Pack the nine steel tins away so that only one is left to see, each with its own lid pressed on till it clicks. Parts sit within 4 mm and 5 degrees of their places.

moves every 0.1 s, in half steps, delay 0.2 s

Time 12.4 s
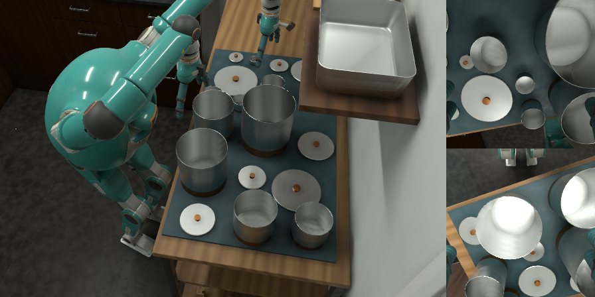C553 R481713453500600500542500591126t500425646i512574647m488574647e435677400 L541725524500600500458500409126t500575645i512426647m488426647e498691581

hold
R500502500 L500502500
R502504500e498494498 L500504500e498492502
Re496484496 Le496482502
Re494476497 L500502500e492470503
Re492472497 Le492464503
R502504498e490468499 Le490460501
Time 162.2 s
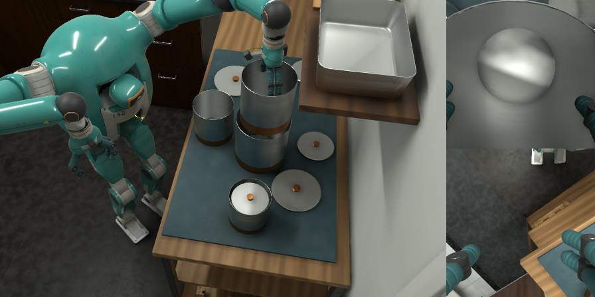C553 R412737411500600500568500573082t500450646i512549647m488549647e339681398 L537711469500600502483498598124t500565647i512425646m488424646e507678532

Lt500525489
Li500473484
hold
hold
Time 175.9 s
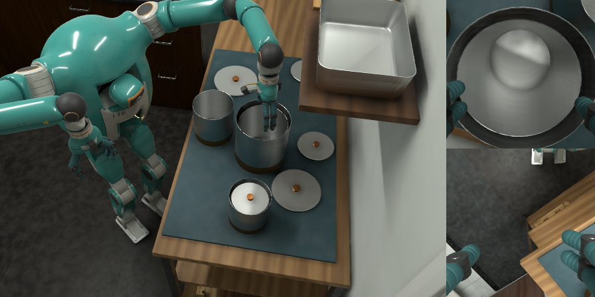C553 R412737411500600500568500573082t500450646i512549647m488549647e339681398 L537744468500600500483500598110t500564645i512436647m488437647e515692540

L501544495503500501500e502512492
L501558495e503516493
L500562496
L500556500500500500500
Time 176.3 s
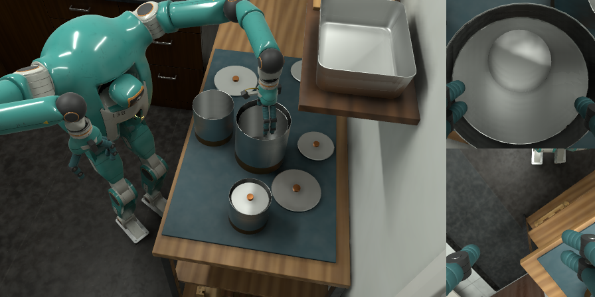C553 R412737411500600500568500573082t500450646i512549647m488549647e339681398 L537749467500600501483499598110t500564645i512436647m488437647e515694539

L500542500
L500526500
L500512500
hold
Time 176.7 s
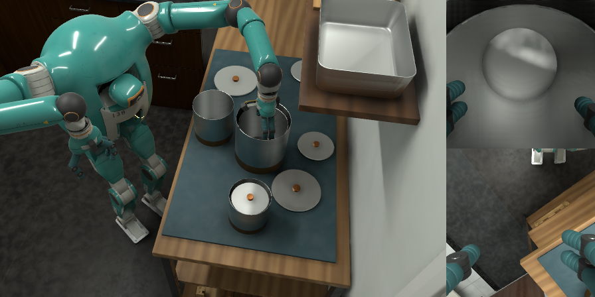C553 R412737411500600500568500573082t500450646i512549647m488549647e339681398 L537761467499600502483498598110t500564645i512437647m488437647e516698538

hold
hold
Lt500509500i500491500m500491500
Lt500513499i500487499m500487499
L500500500
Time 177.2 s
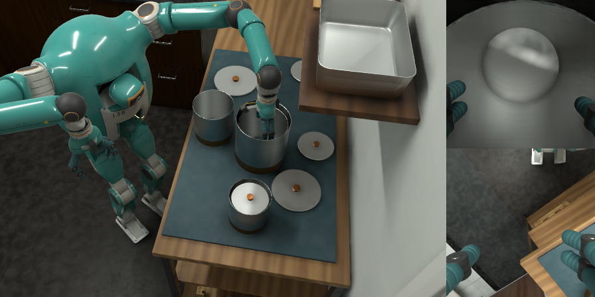C553 R412737411500600500568500573082t500450646i512549647m488549647e339681398 L537763467500600502483498598113t500566645i512436647m488435647e517699538

Lt500504500i500491498m500493499
Lt500507497i500490496m500492497
Lt500508497i500489496m500490497
Lt500510496i500489495m500490496
Lt500512495i500488494m500489495
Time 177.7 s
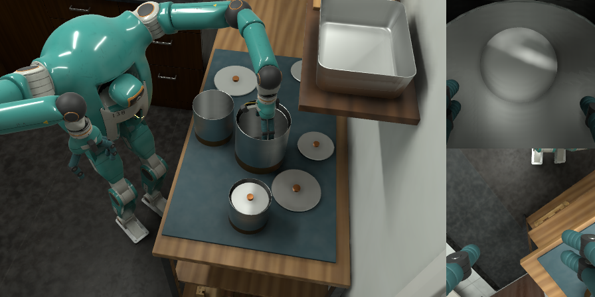C553 R412737411500600500568500573082t500450646i512549647m488549647e339681398 L537762467500600502483498598124t500570647i512429648m488429648e517699538

Lt500513494i500487493m500488494
Lt500514493i500486493m500487493
Li500485493m500486493
Li500483493m500485493
Lt500513494i500482492m500484492
Lt500513495m500483492
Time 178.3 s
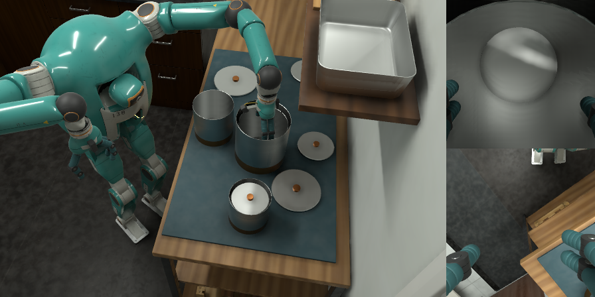C553 R412737411500600500568500573082t500450646i512549647m488549647e339681398 L537762467499600502483498598124t500570646i512429648m488429647e517699538

Lt500513495i500481491m500482492
Lt500512495i500481490m500482491
Lt500512495i500480489m500481491
Lt500512495i500480489
Li500480489m500481490
Lt500512495i500479489m500480490
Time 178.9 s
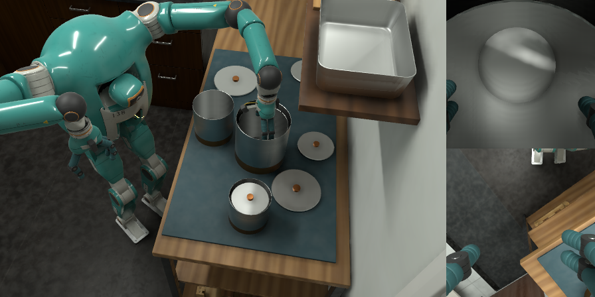C553 R412737411500600500568500573082t500450646i512549647m488549647e339681398 L537762468499600503483496598124t500568647i512427646m488427646e516699538

Lt500512496
Li500479489m500480490
Lt500512496i500478489m500480489
Lt500512496m500480489
Li500479488m500480489
hold
Li500479487m500480489
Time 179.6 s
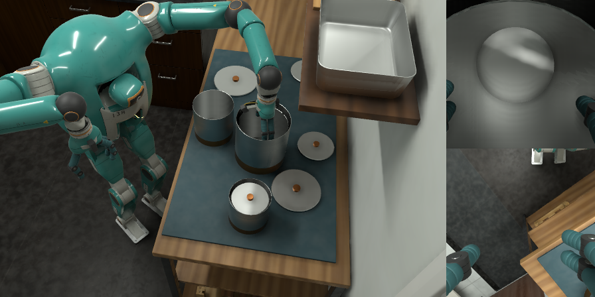C553 R412737411500600500568500573082t500450646i512549647m488549647e339681398 L537762468499600504483496598124t500566648i512425647m488425646e516699538

Lt500514495
hold
Lt500515494i500479488m500480489
hold
Lt500516494
Lt500516493
Lt500517493i500478488
hold
Lm500480488
Lt500518493
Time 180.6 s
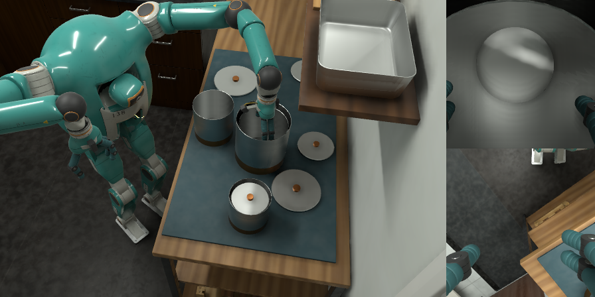C553 R412737411500600500568500573082t500450646i512549647m488549647e339681398 L537763468499600504482496598124t500566648i512425646m488425646e516699538

Li500478487
Lm500479488
Lt500518492
Li500478486
Lt500519492i500477486
Li500477486
Lm500478488
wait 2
Li500476486m500478487
Lt500519492
hold
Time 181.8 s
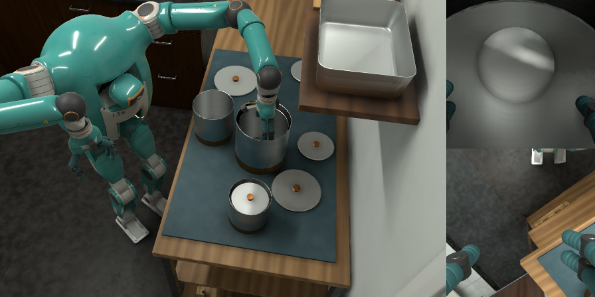C553 R412737411500600500568500573082t500450646i512549647m488549647e339681398 L537763468499600504482496598124t500566647i512425646m488425646e516699538

hold
Li500475485m500477486
L500502496
hold
L501504495
hold
Lt500520491m500476486
L501500497i500474484
L498494501
L498488504
L499478505m500476486
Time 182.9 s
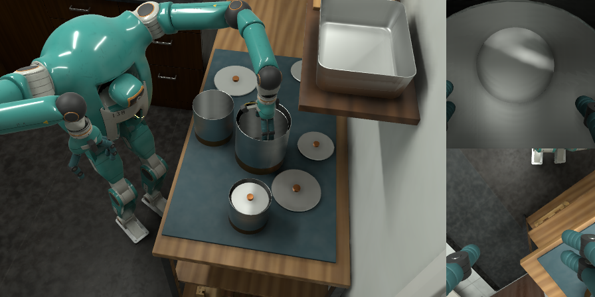C553 R412737411500600500568500573082t500450646i512549647m488549647e339681398 L537763468499600504483496598124t500566647i512425646m488425646e516699538

L499474503
L500478500
L500486500
hold
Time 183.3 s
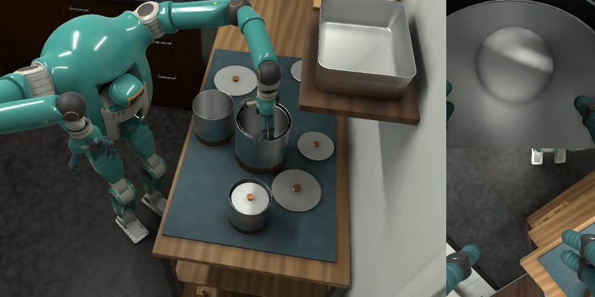C553 R412737411500600500568500573082t500450646i512549647m488549647e339681398 L537759469500600502483497598124t500565648i512424645m488424645e517698540

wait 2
Lt500522490
Lt500523490
Lm500478487
L500504500502500499500i500476485
L500510500504500500500
L498516501i500476486
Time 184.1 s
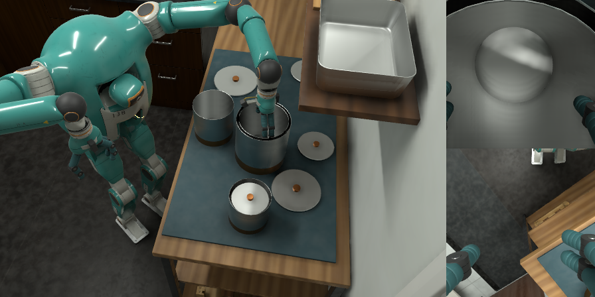C553 R412737411500600500568500573082t500450646i512549647m488549647e339681398 L537758469500600502483497598124t500564648i512424645m488423645e516697540

L498518501m500479487
L501516502t500524489i500477486
L501512502t500523491i500480487m500482489
L501504497497500499500i500480487m500483490
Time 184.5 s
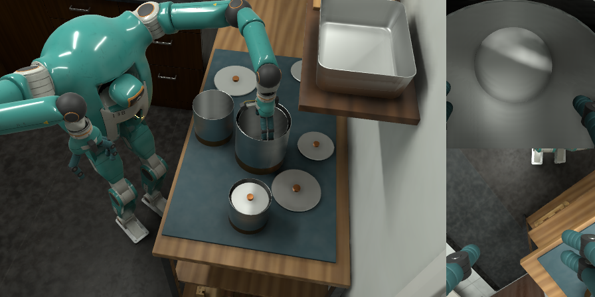C553 R412737410500600500568500573082t500450646i512549647m488549647e339681398 L536761469500600505483495598124t500564648i512423646m488423645e517698539

L500500496495500499500t500515494i500493495m500494496
L500502493493500500500t500509497i500502500m500501500
L500502493493500500500t500507498i500503501m500503501
L501500497t500502499i500502501m500503501
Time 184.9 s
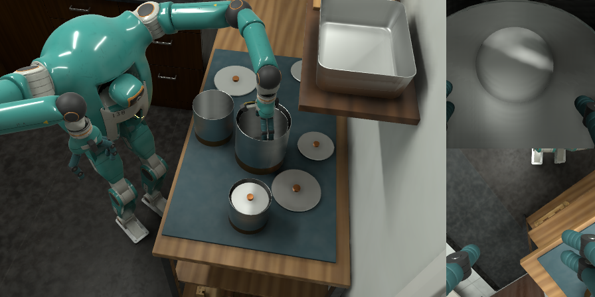C553 R412737411500600500568500573082t500450646i512549647m488549647e339681398 L537763468500600503483497598124t500567647i512426646m488426646e517699539

L500498500t500494501i500505502m500506502
Lt500482503i500513504m500514504
Lt500470504i500523505m500523505
Lt500469501i500524503m500524503
